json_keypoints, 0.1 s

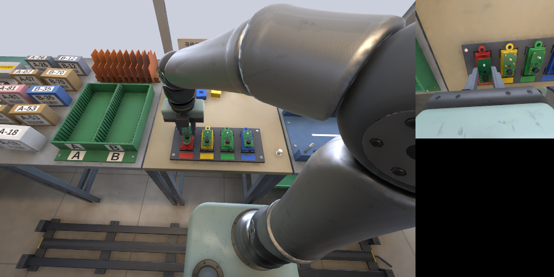R 319 234 60, 0 0 -100, 2 -100 0, 29. Camera 2 153 512, 54 3 -84, 5 -100 0
{"arm": {"points": [319.3, 234.5, 180.0, 318.9, 259.0, 60.0, 320.1, 209.9, 60.0]}}

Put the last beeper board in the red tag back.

{"arm": {"points": [317.1, 237.7, 176.0, 316.9, 260.2, 56.0, 317.7, 215.0, 56.0]}}
